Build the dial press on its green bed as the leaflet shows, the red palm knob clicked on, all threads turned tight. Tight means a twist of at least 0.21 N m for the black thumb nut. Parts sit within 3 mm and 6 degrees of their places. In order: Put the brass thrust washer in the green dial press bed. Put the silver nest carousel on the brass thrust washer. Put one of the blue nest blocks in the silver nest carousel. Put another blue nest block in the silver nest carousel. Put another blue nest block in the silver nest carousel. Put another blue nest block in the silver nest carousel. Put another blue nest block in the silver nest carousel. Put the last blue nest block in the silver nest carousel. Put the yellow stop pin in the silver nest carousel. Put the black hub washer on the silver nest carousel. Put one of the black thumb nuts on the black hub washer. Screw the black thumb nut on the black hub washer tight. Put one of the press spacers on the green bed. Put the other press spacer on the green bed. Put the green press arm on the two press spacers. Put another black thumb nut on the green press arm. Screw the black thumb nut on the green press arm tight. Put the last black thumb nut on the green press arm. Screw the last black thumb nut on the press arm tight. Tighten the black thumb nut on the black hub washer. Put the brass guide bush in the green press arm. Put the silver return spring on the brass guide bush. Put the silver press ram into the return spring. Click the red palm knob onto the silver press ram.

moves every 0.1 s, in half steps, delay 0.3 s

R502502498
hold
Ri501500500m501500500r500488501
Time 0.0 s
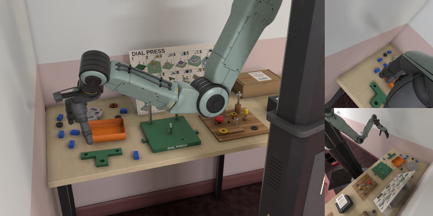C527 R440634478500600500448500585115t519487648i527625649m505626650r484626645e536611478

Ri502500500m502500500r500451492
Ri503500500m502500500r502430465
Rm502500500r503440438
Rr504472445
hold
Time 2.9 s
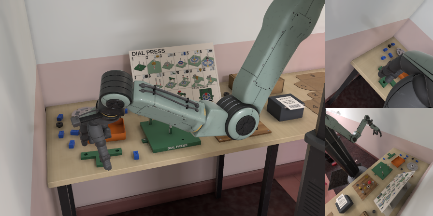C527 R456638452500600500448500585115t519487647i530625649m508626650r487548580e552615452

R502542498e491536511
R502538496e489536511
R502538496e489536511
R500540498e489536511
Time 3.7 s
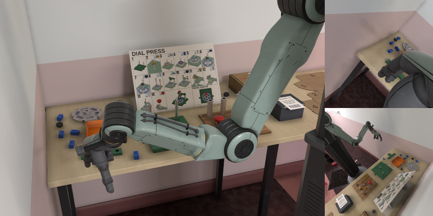C527 R456657452500600500448500585115t519487647i530625649m508626650r487548580e552633453

R500540498e489536511
R500540498e489536509
R500542498e491538509
R502542498e491538509
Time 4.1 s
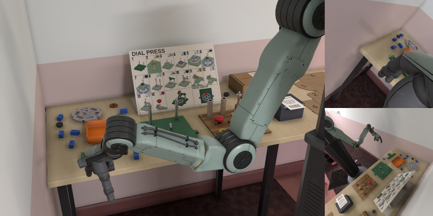C527 R456666452500600500448500585115t519487647i530625649m508626650r487548580e552642453

R502542498e491538509
R502540498e489538509
R500538498e489538509
R500530498e487536509
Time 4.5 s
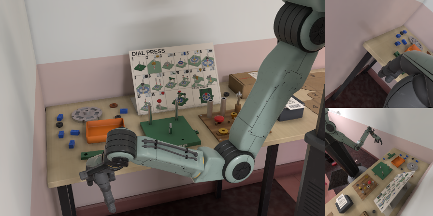C527 R456675452500600500448500585115t519487647i530625649m508626650r487548580e552651453

R502522498e487526509
hold
hold
hold
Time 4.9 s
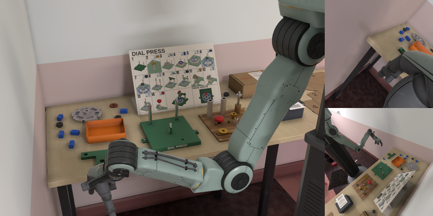C527 R456683452500600500448500585115t519487647i530625649m508626650r487548580e552660453

hold
hold
R501502508t500501500i500497501m500499500
R504500524t500504501i500493501m500496500
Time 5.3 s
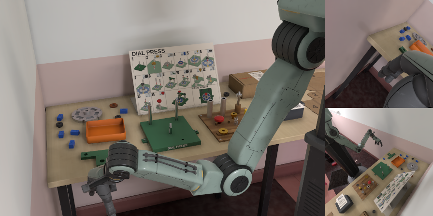C527 R456684452500600500448500585115t519487647i530625649m508626650r487548580e552661453

R518498544500502500500t500507501i500490501m500492500
R533498559t500510501i500489500m500490500
R548496574500502500500t500511500i500490499m500489500
R557494583t500511500i500490500m500489500
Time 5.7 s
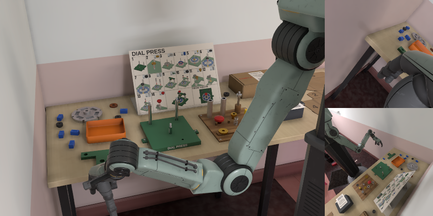C527 R457684456500600500448500585113t520489648i530619650m508623650r487548580e552662454

R561494584502502500500t500510500i500490500m500489500
R565496582502504500500t500510500i500490500m500489500
R567496580t500511500i500489500m500489500
R567494580502504498500t500511500i500495500m500489500
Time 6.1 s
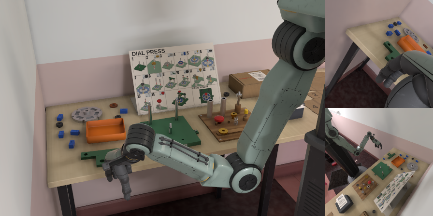C527 R468682474500600499449501586085t520503649i530606650m508609650r487548580e561666461

R567494580t500510500i500495500m500495500
R569496578502502500500t500503500i500496500m500495500
R570496576502504500500t500502500
R570494576t500503500m500497500r500500499
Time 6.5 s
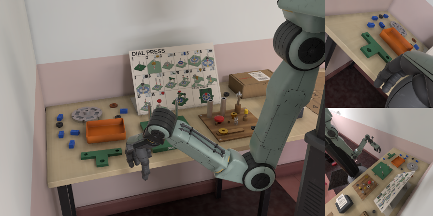C527 R483680492500600499451501587060t520516649i530595650m508595650r487548580e574670467

R572496577t501517498i500492499m500491498r500500497
R574496577502504498500t500501500i501500500m500499500r500500499
R574496575r500500501
R574496573502504500500m500504501
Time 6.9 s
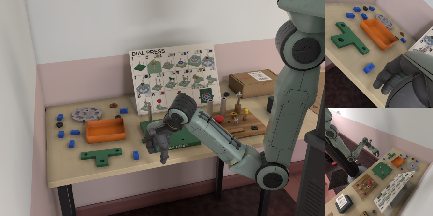C527 R498679510500600499453501588052t520521649i530591650m508592650r487548580e586672470

R572496573i500502500
R570498570
R570498568502504498500
R570498566
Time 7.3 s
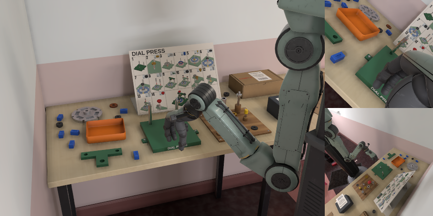C527 R515678527499600499455501589051t520521649i531591650m508591650r487548580e596672468

R571498564
R571498564502504498500
R575500565
R577502563
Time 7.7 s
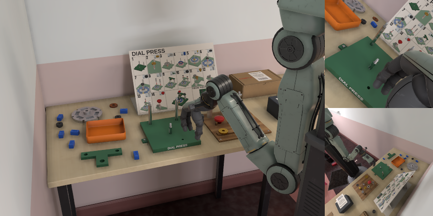C527 R531677543500600499456501590051t520521649i531592650m508591650r487548580e598672465

R575502561502504500500
R571502555
R565504542
R554506529500502498500
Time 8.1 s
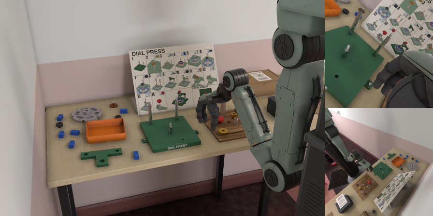C527 R548676557500600499458500591052t520521649i531592650m508591650r487548580e595672466

R541508518
R528508506502502498500
R516508499
hold
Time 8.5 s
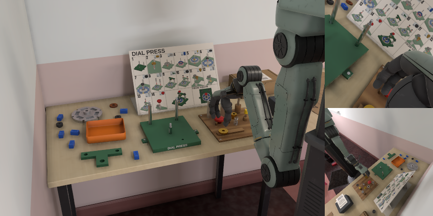C527 R561677565499600499459500591052t520521649i531592650m508591650r487548580e594672470

hold
hold
hold
hold
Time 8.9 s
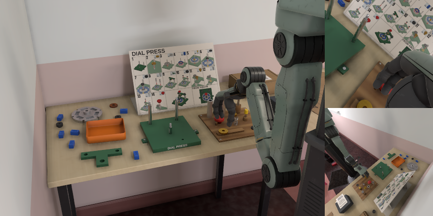C527 R563678566500600500460500591052t520521649i531592650m508591650r487548580e594672469

R504502496
R504504496
hold
hold
hold
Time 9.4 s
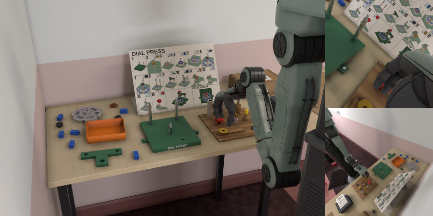C527 R564678566500600500460500591052t520521649i531592650m508591650r487548580e594672468

R502518500
R502538502
R500550502
R500552500
R502544498500500500500
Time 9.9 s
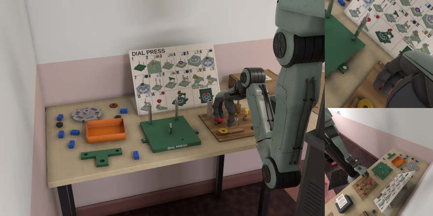C527 R564680566500600500460500591052t520521649i531592650m508591650r487548580e594672467

R502530498
R502516496
hold
R502502498
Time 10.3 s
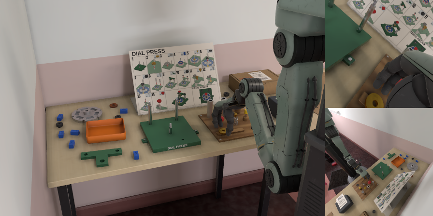C527 R563690567500600500459500591052t520521649i531592650m508591650r487548580e595672462

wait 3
Rt500504500i500496500m500497500
Rt500506500i500495500m500495500
Ri500495500
Rt500505500i500495500m500495500
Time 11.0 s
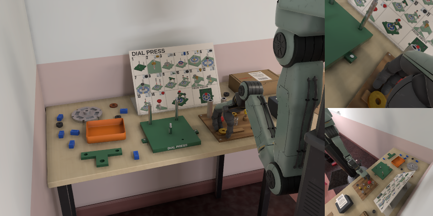C527 R563692566500600500460500591052t520521649i531592650m508591650r487548580e596672461

Rt500504500i500495500m500495500
Rt500504500i500495500m500495500
Rt500505500i500495500m500495500
Rt500505500i500495500m500495500
